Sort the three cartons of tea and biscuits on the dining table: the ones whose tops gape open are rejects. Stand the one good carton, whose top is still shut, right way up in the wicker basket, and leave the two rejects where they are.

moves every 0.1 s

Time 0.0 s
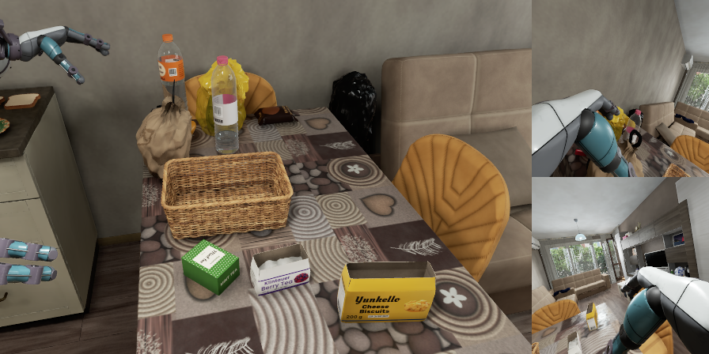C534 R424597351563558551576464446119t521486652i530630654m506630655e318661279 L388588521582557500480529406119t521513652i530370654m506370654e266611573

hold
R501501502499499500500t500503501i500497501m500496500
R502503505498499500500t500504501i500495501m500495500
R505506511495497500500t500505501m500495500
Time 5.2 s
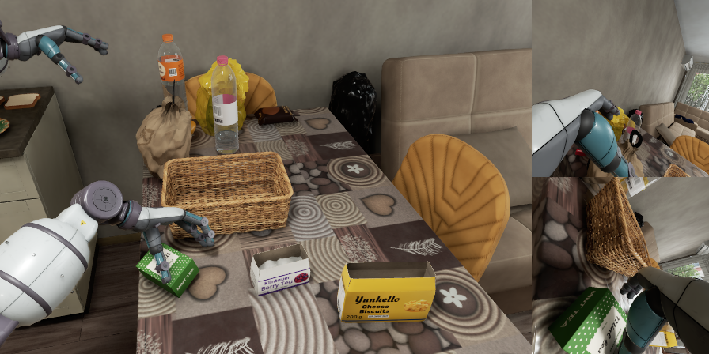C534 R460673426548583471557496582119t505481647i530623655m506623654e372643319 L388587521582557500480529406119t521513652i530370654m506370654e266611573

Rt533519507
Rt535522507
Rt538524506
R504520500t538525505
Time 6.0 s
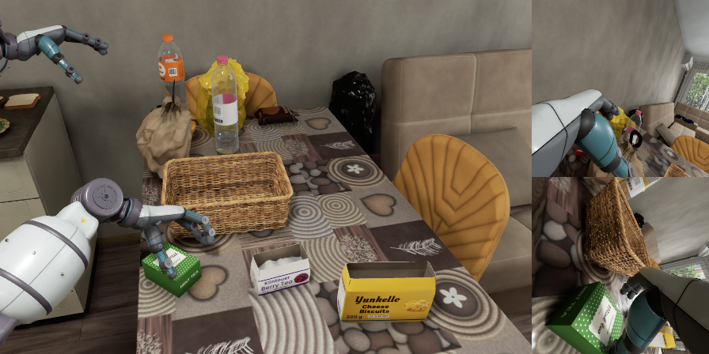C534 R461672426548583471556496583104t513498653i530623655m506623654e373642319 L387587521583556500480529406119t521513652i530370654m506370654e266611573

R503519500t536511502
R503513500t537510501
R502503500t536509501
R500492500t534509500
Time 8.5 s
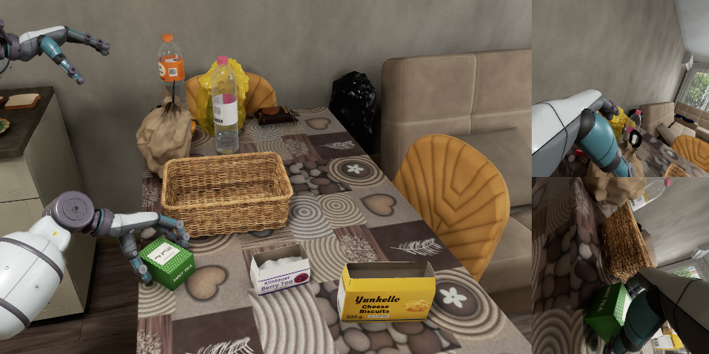C534 R445678429550584478555489583097t521500654i530617655m506618654e366649313 L388588521582557500480529406119t521513652i530370654m506370654e267611573

R499500501t500512501i500493501m500495500
Rt500499500i500501500m499500500
Rt500496499i500502499m500501500
Rt500495499m500498500
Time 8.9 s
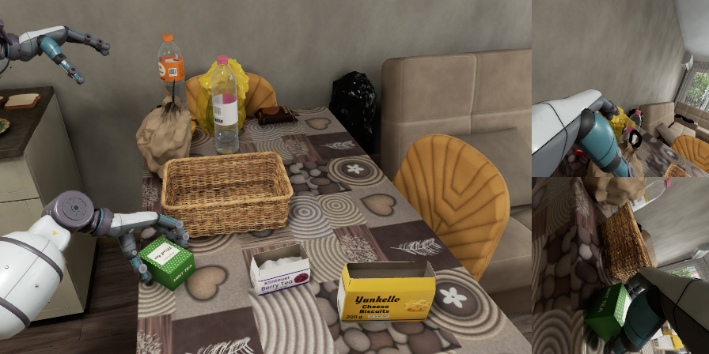C534 R445678430550584478555489583096t521500654i530617655m505617654e366649313 L388588521582557500480529406119t521513652i530370654m506370654e266611573

Rt500503499i500497499m500493500
Rt500508500i500493500m500490500
Rt500510500i500490500m500489500
Rt500511500i500490500m500489500
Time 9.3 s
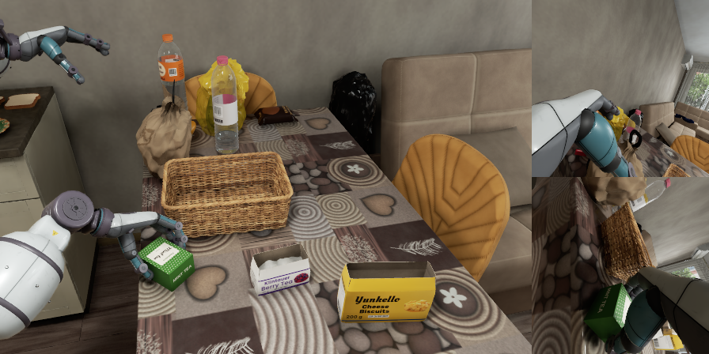C534 R445678429550584478555489583079t521508653i530608654m506606655e366649313 L388588521582557500480529406119t521513652i530370654m506370654e266611573

Rt500511500i500489500m500502500
Rt500499500i500499500m500499500
Rt500503500i500499500m500498499
Rt500506500i500497500m500494499
Rt500508500i500496500m500496499
Rt500509500i500495500m500495500
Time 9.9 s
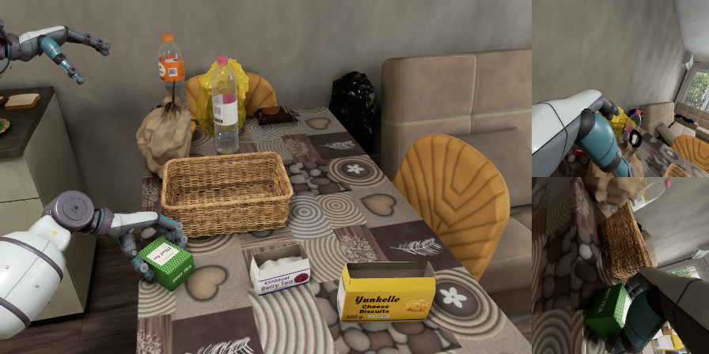C534 R445678429550584478555490583076t521509653i530605654m505606654e366649313 L388588521582557500480529406119t521513652i530370654m506370654e266611573

R500496500i500495500
R500491500e504494498
R500484500
R500478500
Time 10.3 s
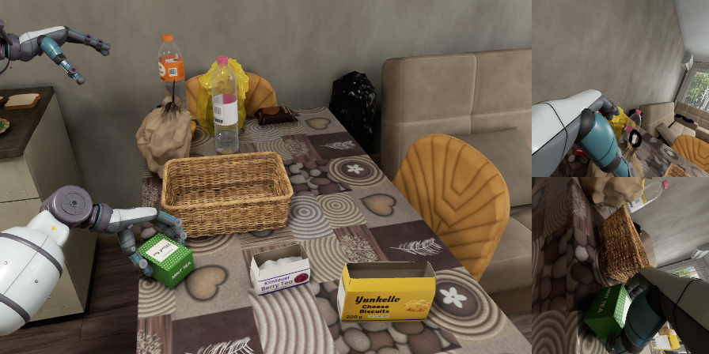C534 R445675429550584478555489583076t521509653i530605654m505605655e367647313 L389588521582557500480529406119t521513652i530370654m506370654e267611573

R500470501500499500500
R500465501500498500500
R501465502500497500500
R500471502500496501500
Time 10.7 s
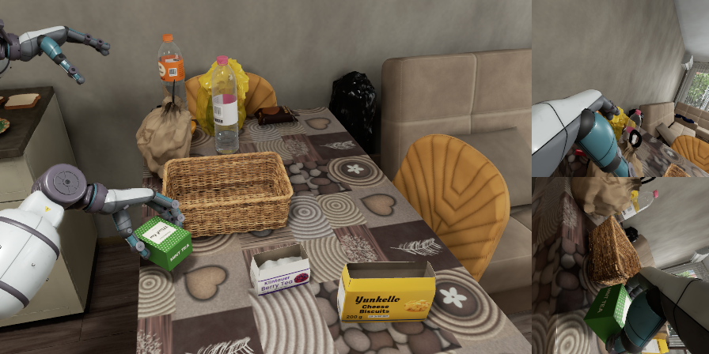C534 R445660430551584480552489585076t521509653i530605654m505605655e370642313 L388588521582557500480529406119t521513652i530370654m506370654e267611573

R501480502500496501500
R501489501
R501495500500499500500
R500498500
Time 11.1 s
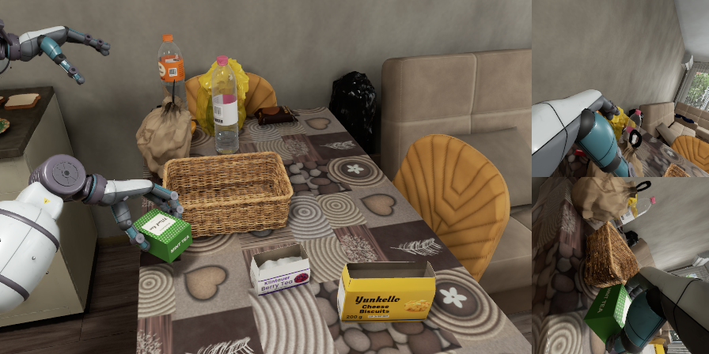C534 R445655431551584481549490587076t521509653i530605654m505605655e372639313 L389588521582557500480529406119t521513652i530370654m506370654e267611573

hold
hold
R500496501500499500500e502495498
R501490502500497500500
R502481505500495500500
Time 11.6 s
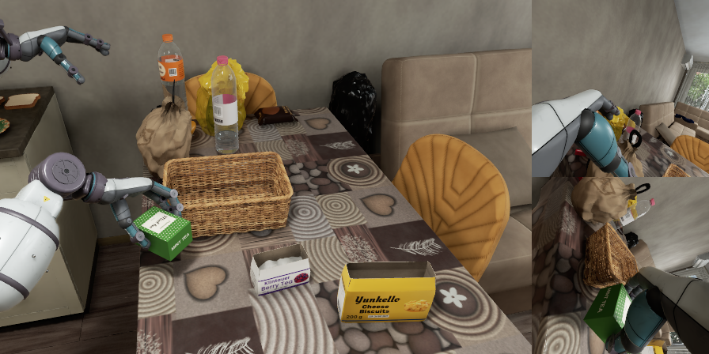C534 R445653431551584482547490588076t522509653i530605654m505605655e373638313 L389588521582557500480529406119t521513652i530370654m506370654e267611573

R503476509500492500500
R507470519500489500500
R511470528500486500500
R515475538501484500500
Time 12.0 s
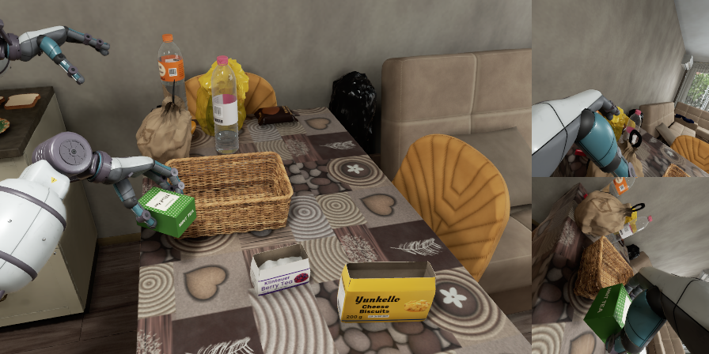C534 R448642439554584490533490594075t522509653i530605654m505605655e378632318 L388588521582557500480529406119t521513652i530370654m506370654e267611573

R517483544501484500500
R518491547500484500500
R519498548500483500500
R519505548501483500500e513492538
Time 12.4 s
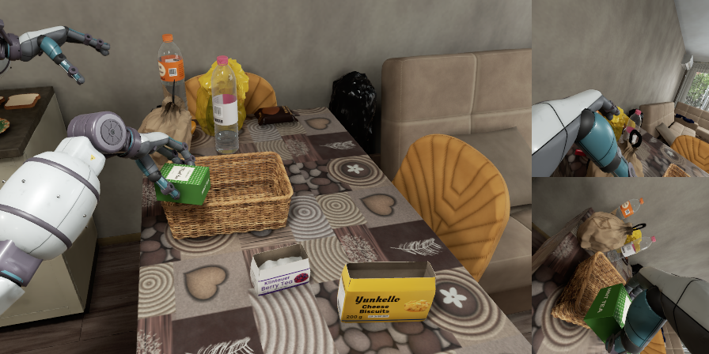C534 R456638459554584503509491599075t522509653i530605654m505605655e385628333 L388588521582557500480529406119t521513652i530370654m506370654e267611573

R519510547501484500500
R518518545501486499500
R516526542501488499500
R512537533501491500500
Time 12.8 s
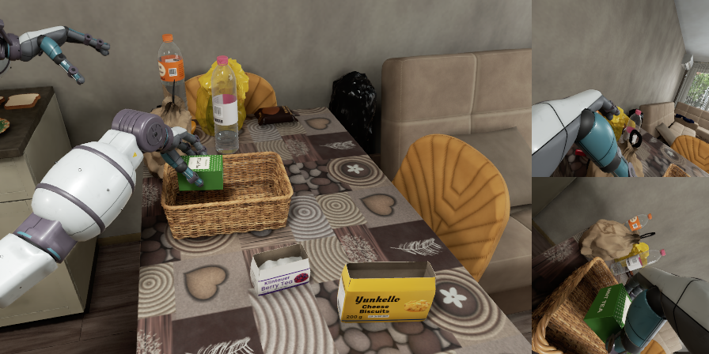C534 R464645479552584515488490599075t522509653i530605654m505605655e388627350 L388588521582557500480529406119t521513652i530370654m506370654e267611573

R509544525
R506549516500499499500
R503548509
R501540504
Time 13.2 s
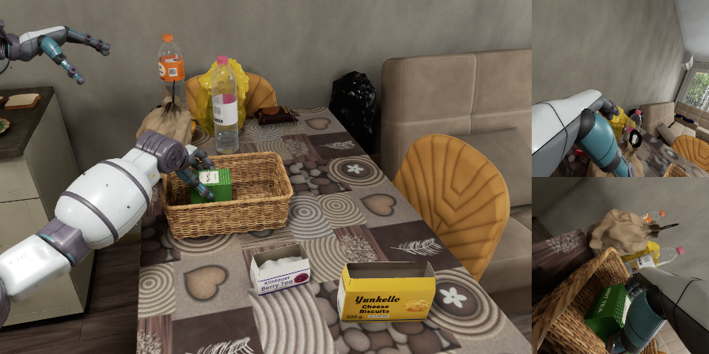C534 R467661487552584517484490598075t522509653i530605654m505605655e386634359 L389588521582557500480529406119t521513652i530370654m506370654e267611573

R500531502e495511502
R500521500
R499516499
R499511500
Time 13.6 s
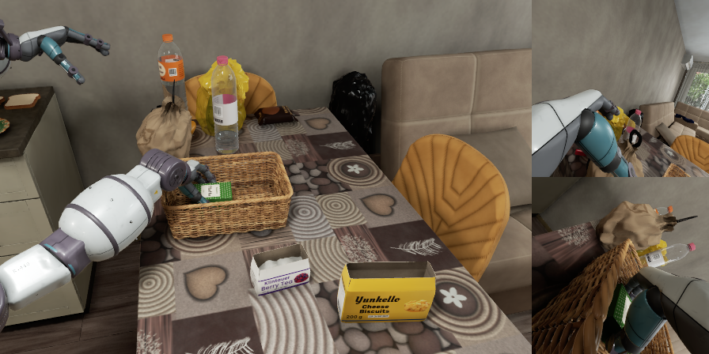C534 R467674487552584517484490598075t522509653i530605654m505605655e384638360 L388588521582557500480529406119t521513652i530370654m506370654e267612573

R500508500
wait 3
Rt500506500i500497500m501497499
Rt500502500i500499500m500499500
R500500500t500499500i500501500m500501500
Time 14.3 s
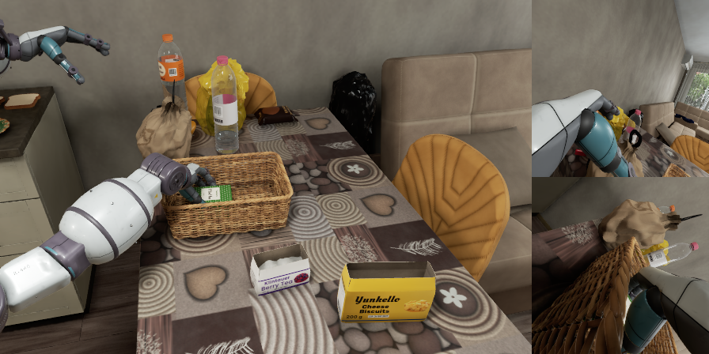C534 R467676487552584517484490598077t521508653i530605654m506606655e384639360 L388588521582557500480529406119t521513652i530370654m506370654e267612573

hold
Rt500499500i500501500m500501500
Rt500499500i500501500m500501500
Rt500497500i500503500m500503500
Rt500493500i500508500m500507500
Rt500491500i500511500m500510500
Rt500490500i500511500m500511500
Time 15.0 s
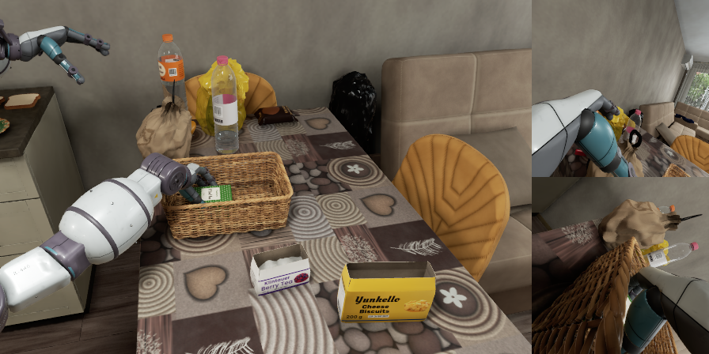C534 R467676487552584517484490598089t521502653i530612655m506612655e384639360 L388588521582557500480529406119t521513652i530370654m506370654e267612573

Ri500508500m500508500
hold
hold
R499496500
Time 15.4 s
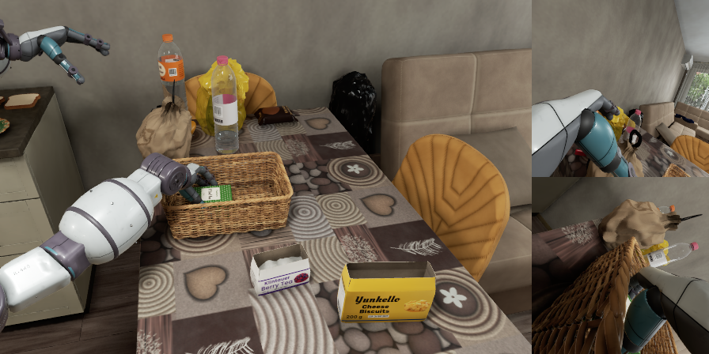C534 R467676487552584517484490598107t521494653i530622655m505621655e384639360 L388588521582557500480529406119t521513652i530370654m506370654e267612573

R498490499
R497482499
R495476498
R492467498
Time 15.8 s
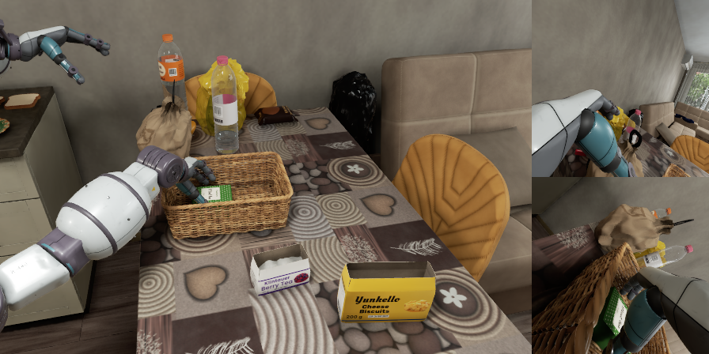C534 R465670487552584517485490598107t521494653i530622655m505621655e385637358 L388588521582557500480529406119t521513652i530370654m506370654e267612573

R490459497
R487453495e508481489
R485450492
R483449489
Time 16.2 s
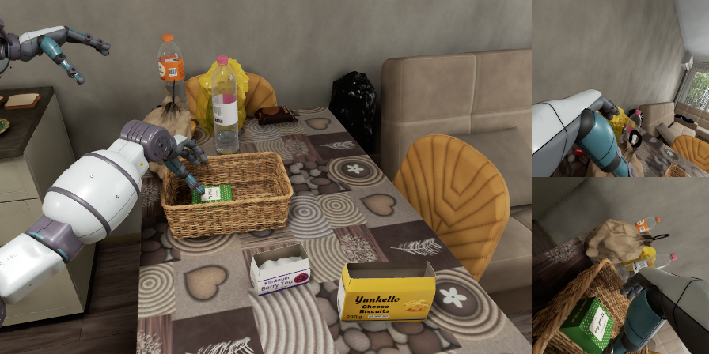C534 R460650485552583517485490598107t521494653i530622655m505621655e388630354 L388588521582557500480529406119t521513652i530370654m506370654e266611573

R482452488500499501500
R483459488
R484468490
R488479492
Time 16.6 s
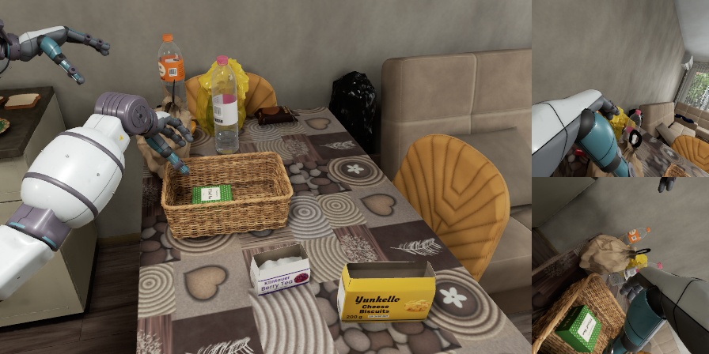C534 R453632480552584518484489598107t521494653i530622655m505621655e389624348 L388588521582557500480529406119t521513652i530370654m506370654e266611573

R492487495
R496495498
hold
hold
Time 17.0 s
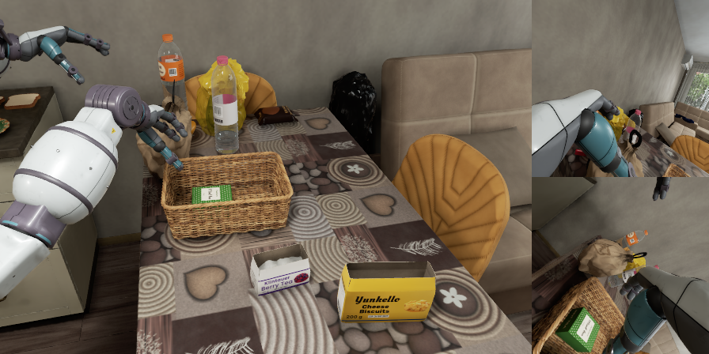C534 R450629478552584518484489598107t521494653i530622655m505621655e390623347 L388588521582557500480529406119t521513652i530370654m506370654e267611573

hold
hold
hold
hold
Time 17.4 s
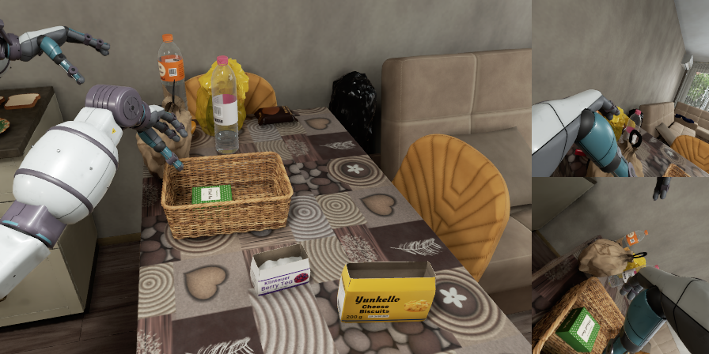C534 R450629478552584517484489598107t521494653i530622655m505621655e390623347 L388588521582557500480529406119t521513652i530370654m506370654e267611573

hold
hold
hold
hold
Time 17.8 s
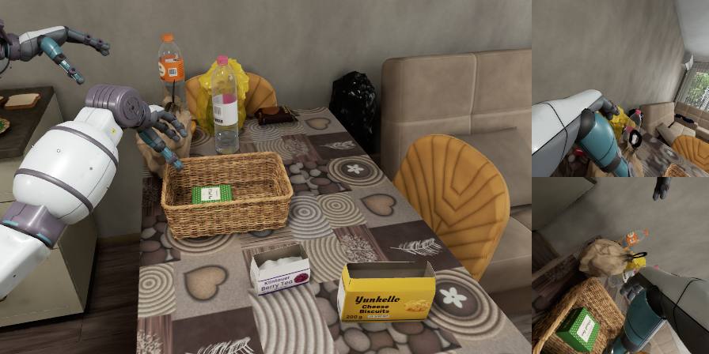C534 R450629478552584517484489598107t521494653i530622655m505621655e390623347 L388588521582557500480529406119t521513652i530370654m506370654e267611573

done
